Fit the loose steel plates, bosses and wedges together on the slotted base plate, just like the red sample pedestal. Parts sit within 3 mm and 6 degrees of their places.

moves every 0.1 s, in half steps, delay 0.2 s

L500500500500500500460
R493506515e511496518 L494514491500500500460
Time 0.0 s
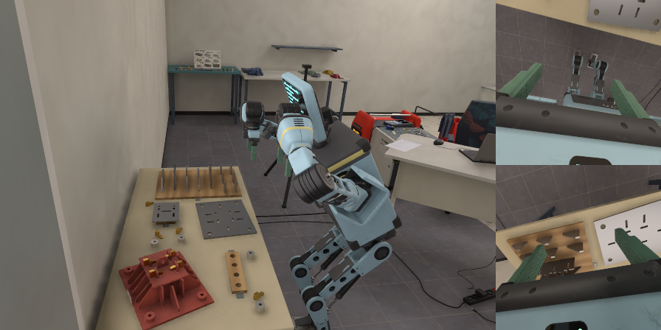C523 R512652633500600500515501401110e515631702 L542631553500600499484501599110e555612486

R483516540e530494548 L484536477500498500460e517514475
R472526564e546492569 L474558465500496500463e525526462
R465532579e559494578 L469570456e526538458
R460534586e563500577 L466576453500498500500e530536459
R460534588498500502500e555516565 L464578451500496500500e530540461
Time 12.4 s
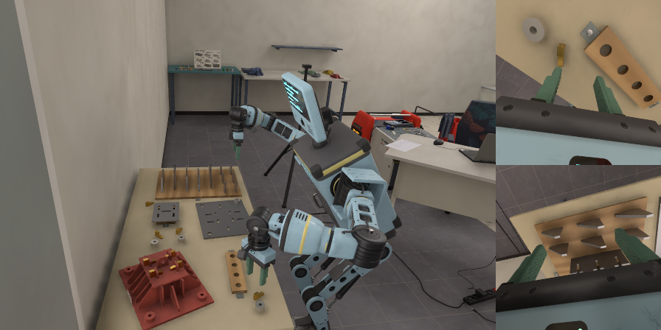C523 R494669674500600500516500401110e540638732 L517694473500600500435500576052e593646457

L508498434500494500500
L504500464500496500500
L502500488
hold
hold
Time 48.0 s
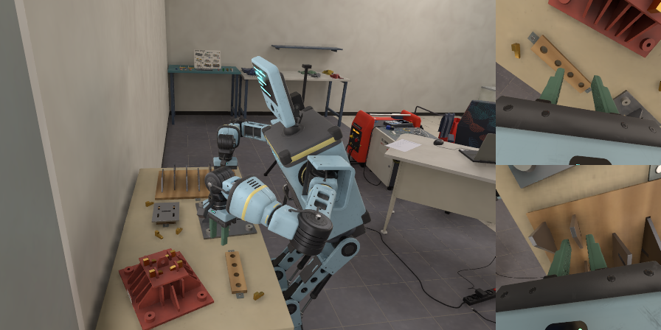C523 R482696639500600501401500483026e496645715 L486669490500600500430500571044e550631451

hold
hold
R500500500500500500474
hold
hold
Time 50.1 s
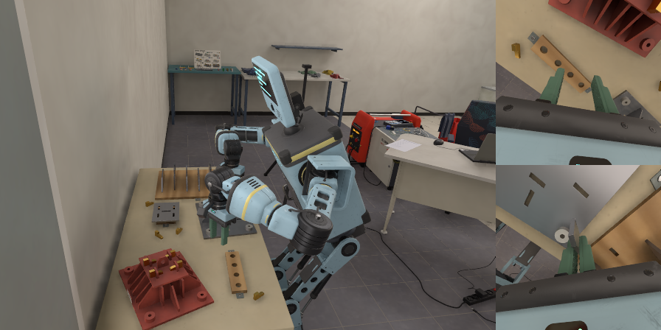C523 R492690612500600501411500545006e476645687 L486668490500600500430500571044e550631451

R530500414500560500500e482500397
R530500414500560502500e485474404
R529500420498558502500e492472409
R521502439498546500500e500490431
R516508458500534500500
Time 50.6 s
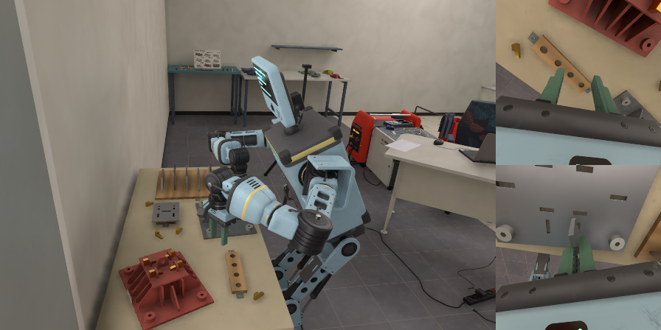C523 R500690588500600501449500586006e470644659 L486669490500600500430500571044e550631451

R509522475500518500500
R504534487498506500500
R501524494
hold
hold
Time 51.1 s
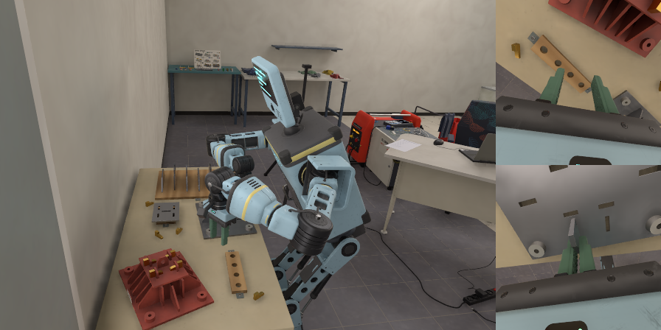C523 R504696577501600500474500597006e470646647 L486669490500600500430500571044e550631451

hold
R502506498
R505514497
R505518497
R500516498
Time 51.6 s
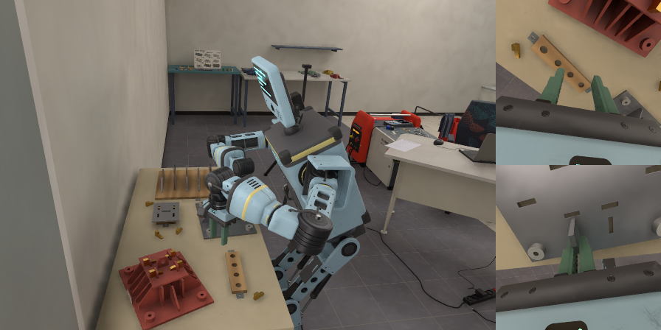C523 R505697577501600500474501597006e470647647 L486669490500600500430500571044e550631451

hold
R500502500
hold
hold
R500502500500500500514
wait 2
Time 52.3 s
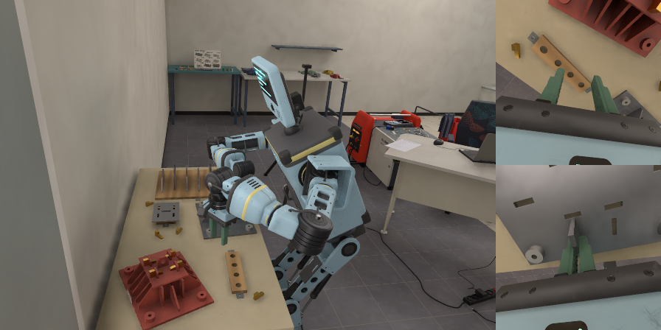C523 R505700577501600500474501597006e471648646 L486669490500600500430500571044e550631451

hold
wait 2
R500470500
R500440502
R495434517500492500500
R487444538500482500500
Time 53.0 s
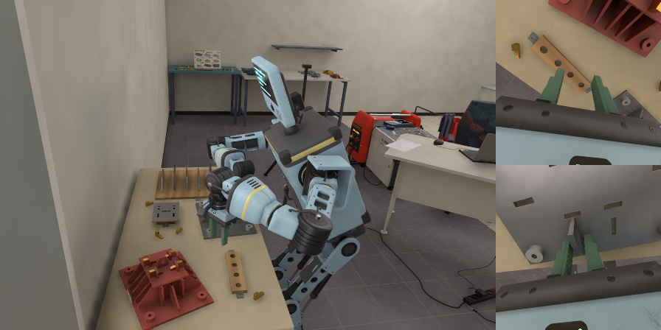C523 R505697577501600499474501597020e470647646 L486669490500600500430500571044e550631451

R474466566502468500500
R464486587502456498506
R460496596500452498500
R462498599500452500500
R462498599500452500500
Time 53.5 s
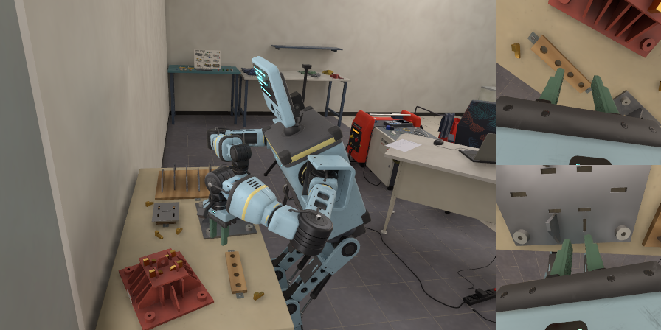C523 R498685593501600500449500586026e470641667 L486669490500600500430500571044e550631451

R460498596500452500500e538492617
R462498599500450500500e549490613
R464498599500450500500e558492608
R466498599500450500500
R470498600500450500500
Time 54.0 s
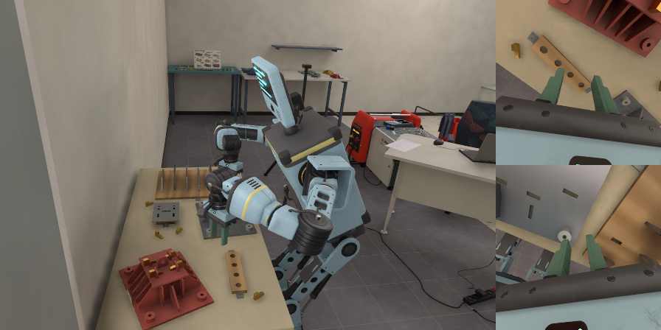C523 R487685620500600500416501554026e482640700 L486668490500600500430500571044e550631451

R475498603502450500500
R479498604502452502500
R483498603500452502500
R486500599500454500500
R489500585500460500500
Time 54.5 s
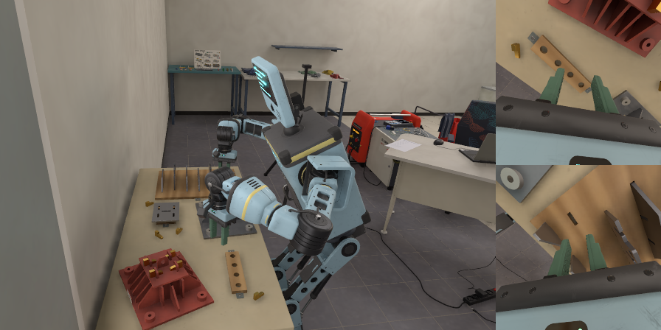C523 R481684646500600500401500515026e500638720 L486669490500600500430500571044e550631451

R491500563500470500500
R496500534502484500500
hold
hold
R500500498500500500500
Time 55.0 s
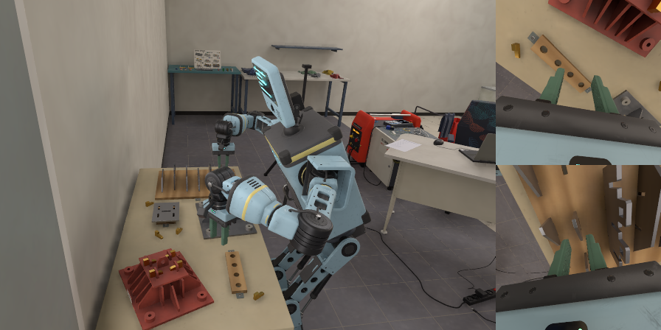C523 R478684666500600500401500483026e518636731 L486669490500600500430500571044e550631451

R500502500
R498520500
R498540500502500500500
R498550500
R500552500
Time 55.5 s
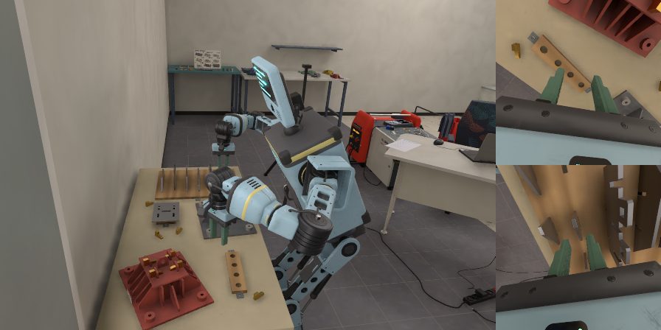C523 R478687665500600501401500483026e518637731 L486669490500600500430500571044e550631451

R500544500
R500532500
R500516500
R500504500
hold
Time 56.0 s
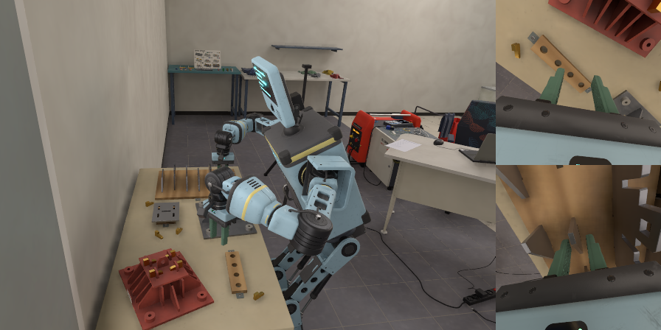C523 R478698665500600501401500483026e518640731 L486669490500600500430500571044e550631451

R500500500500500500474
hold
hold
hold
hold
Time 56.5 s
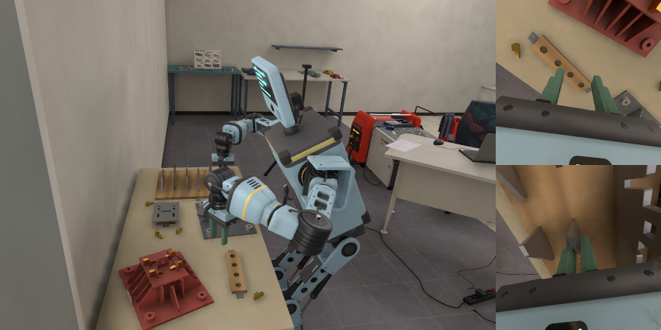C523 R478699665500600501401500483006e518640731 L486669490500600500430500571044e550631451

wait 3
R500476500e502486502
R500454498
R499452484500492500500
R496458465500482500500
R491458439500466500500
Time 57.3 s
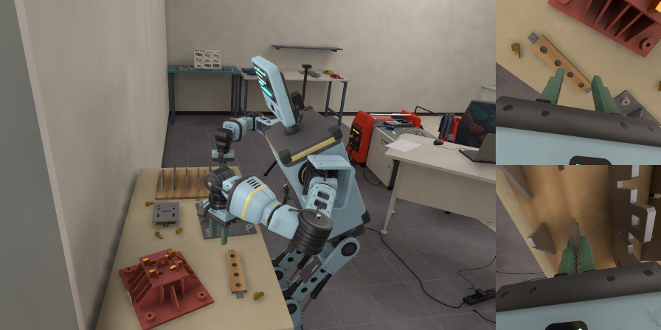C523 R478692665500600501402500482006e518637731 L486669491500600500430500571044e550631451

R489456417500450500500
R488456408500442500500e410496437
R489460413500442500500e417492432
R490468419500454500500e427492432
R491478425500466500500e438494436
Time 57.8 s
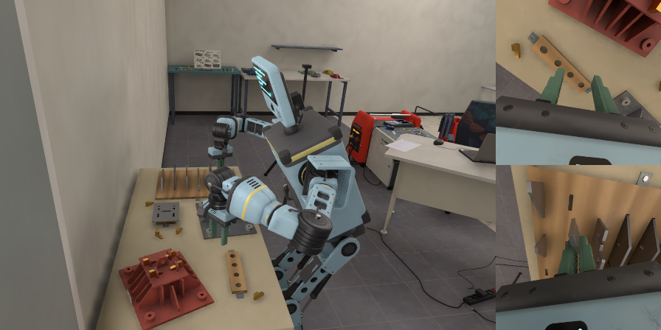C523 R475681645499600501417500444006e500637720 L486669490500600500430500571044e550631451

R489496425500466500500e446500437
R490512421498460500500e451508434
R487522412498450500500e451512422
R487526406500442500500
R486526400500440500500
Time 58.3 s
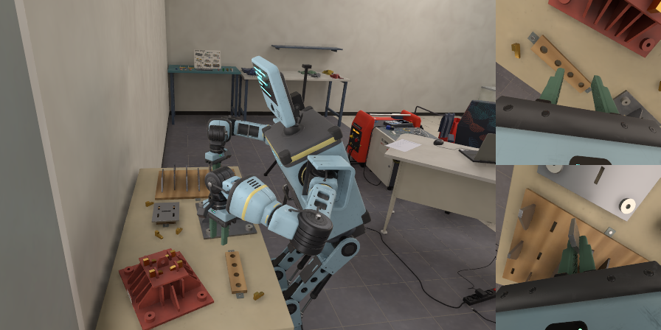C523 R472679623500600500445500417006e483637701 L486669490500600500430500571044e550631451

R486526396500440500500
R487526394500440500500
R486526398498440500500
R489526417498446500500
R491526435498456502500
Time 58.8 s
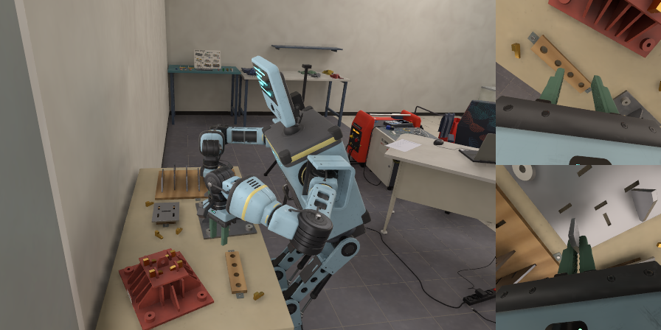C523 R468688592501600501505501400006e471642669 L486669490500600500430500571044e550631451

R493534460500476502500
R496538479
R497524491
R500508498498500500500
hold
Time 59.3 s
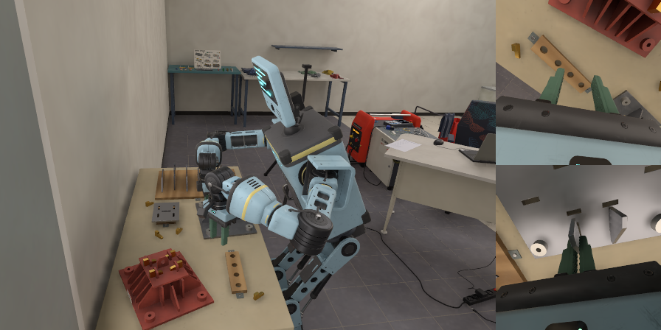C523 R467696582500600501526501403006e470645659 L486669490500600500430500571044e550631451

hold
R500506502
R500512502
R500514500
R500512500
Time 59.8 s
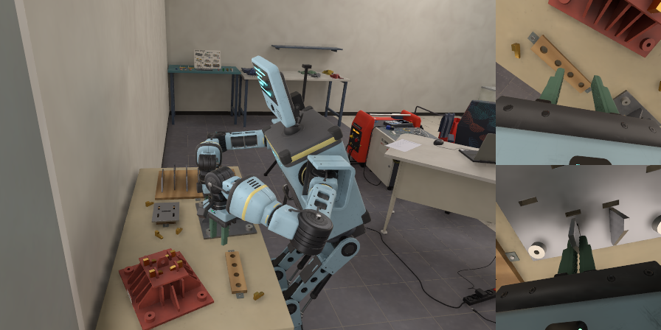C523 R467697582500600500526500403006e470646659 L486669490500600500430500571044e550631451

R500512500
R500510500
R500506500
hold
hold
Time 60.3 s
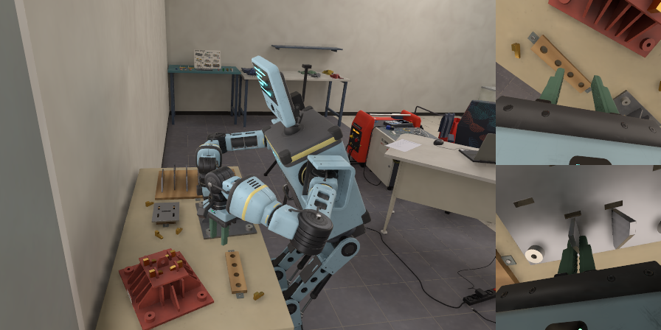C523 R467700582500600500526500403006e470648660 L486669490500600500430500571044e550631451

R500504500500500500515
R500504500500500500513
hold
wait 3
R500472500
R502442502
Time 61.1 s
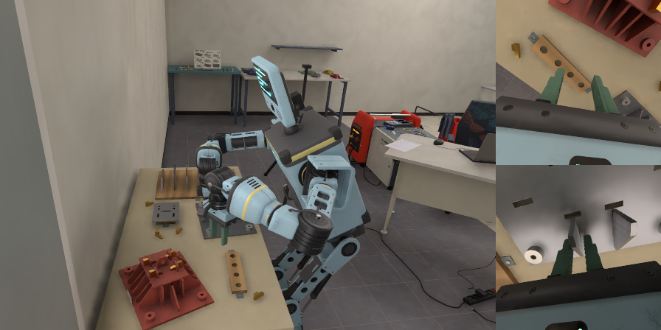C523 R467700582500600500526500403019e470648660 L486669490500600500430500571044e550631451

R503428515500506500500
R504432535500514500500 L500500500
R503450564500526500500e503470560
R505472586500538498507
R506480599500544498500
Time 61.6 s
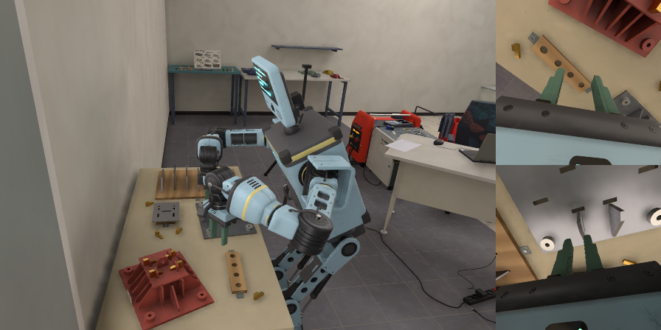C523 R467686586499600500521500402019e470641663 L486669490500600500430500571044e550631451

R508482601500546500500
R508484601500546500500
R506486601500544498500
R506486601500544498500
R506484601500544498500
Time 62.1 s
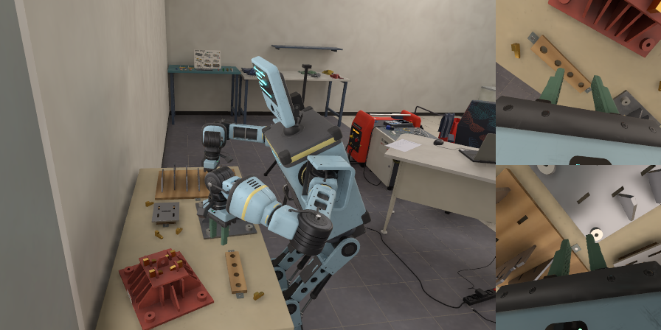C523 R469680612499600499480499402026e476638688 L486668490500600500430500571044e550631451

R506484601500546500500
R508486601500546500500e570484582
R506486601500544498500e575484577
R506488599500542498500e577488567
R506500599502538500500
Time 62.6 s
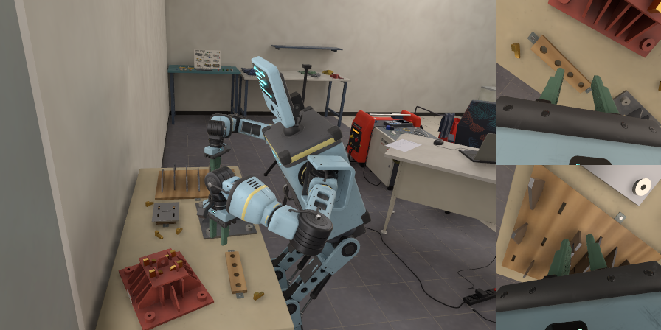C523 R471676643500600499437499422026e497635717 L486669490500600500430500571044e550631451

R506512599502536500500
R504520598500540500500
R505526596500546500500
R505528596500548500500
R506528592500542500500
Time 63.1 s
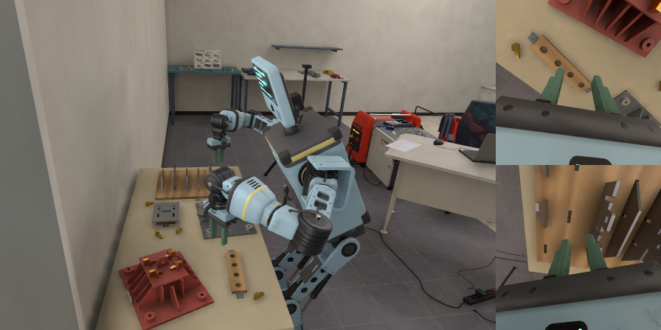C523 R472677668500600500415500447026e516634730 L486669490500600500430500571044e550631451

R506524578500534500500
R504518558500526500500
R501510531
R500504510500504500500
R500500500
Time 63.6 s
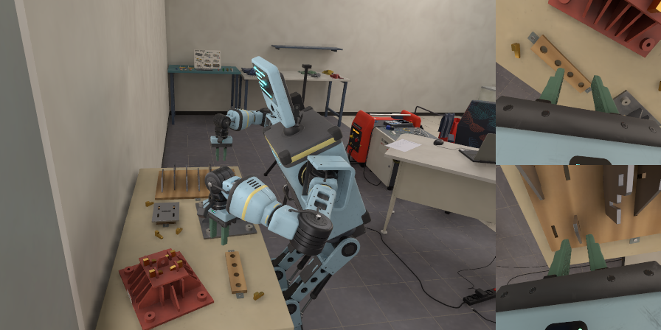C523 R474684691500600500402500483026e536632737 L486668490500600500430500571044e550631451

hold
hold
hold
R500520500502500498500
R498540500504500499500
R498552500
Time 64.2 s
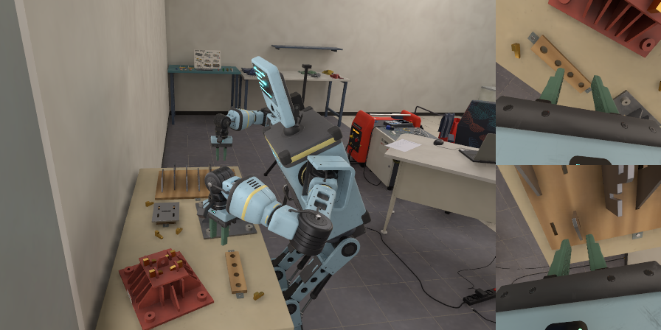C523 R474685691500600500401500483026e536632737 L486669490500600500430500571044e550631451

R500554500
R500544500
R500530500
R500516500
hold
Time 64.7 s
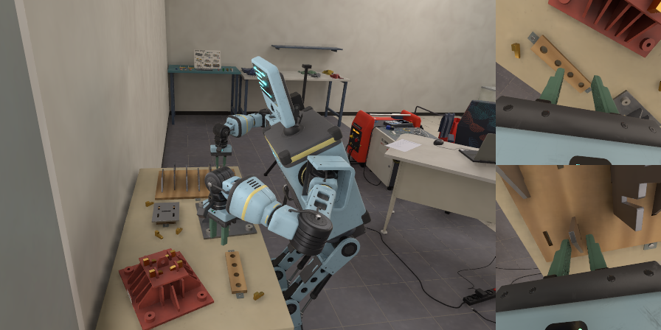C523 R473697691500600501401501483026e535634737 L486669490500600500430500571044e550631451

hold
R500498500500500500474
hold
hold
hold
hold
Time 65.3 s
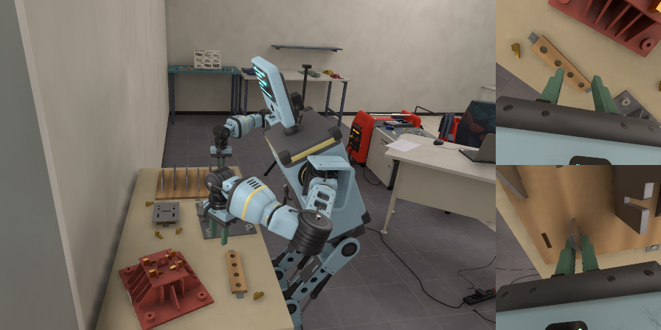C523 R474699691500600501401501483006e535634737 L486669490500600500430500571044e550631451

hold
R500478500
R500460498
R503460484500504500500
R506470467500512500500
R507482440500524500500
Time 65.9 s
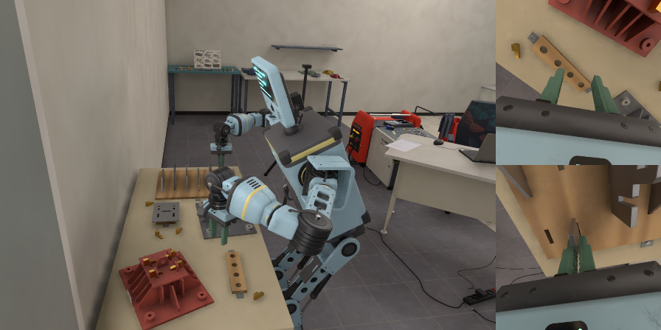C523 R474693691500600501401500484006e535633737 L486669490500600500430500571044e550631451

R511494417500536500500
R513500405500540498500e431514479
R514500399500542500500e424512472
R515498395500544500500e415516462
R515500395498544500500e411518451
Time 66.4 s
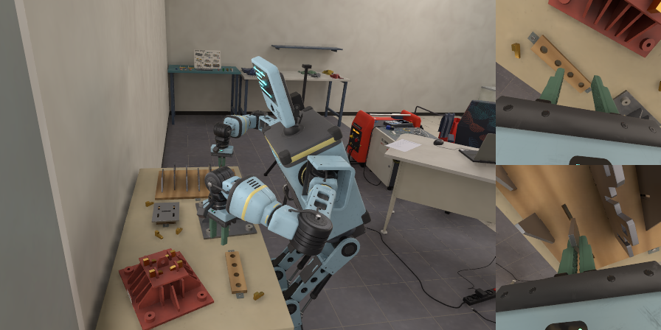C523 R476690671500600502401500512006e524636733 L486668490500600500430500571044e550631451

R515500395498542500500e409518441
R517500395500542500500e409516433
R521500396500544500500e412516425
R526500399500544500500e418514416
R532498400498544500500e426512413
